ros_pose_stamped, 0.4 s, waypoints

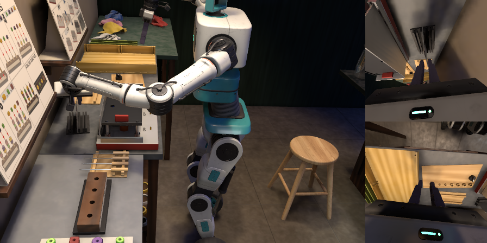R 397 -349 212, 21 0 -98, -1 100 0, 26. L 601 213 131, 17 -68 -71, 97 25 0, 13. Base. Camera 219 1464 806, -3 -86 -51, -100 0 7
right_pose: {position: {x: 0.3973, y: -0.3491, z: 0.2123}, orientation: {x: -0.004, y: 0.994, z: -0.001, w: 0.106}}
right_gripper: {position: 0.0258}
left_pose: {position: {x: 0.6010, y: 0.2126, z: 0.1313}, orientation: {x: 0.568, y: 0.730, z: -0.235, w: 0.301}}
left_gripper: {position: 0.0134}
base: {forward: 0.0000, left: 0.0000, turn_left: 0.000}

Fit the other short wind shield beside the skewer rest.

right_pose: {position: {x: 0.3977, y: -0.3495, z: 0.2123}, orientation: {x: -0.004, y: 0.994, z: -0.001, w: 0.106}}
left_pose: {position: {x: 0.6087, y: 0.1814, z: 0.1008}, orientation: {x: 0.567, y: 0.730, z: -0.235, w: 0.301}}
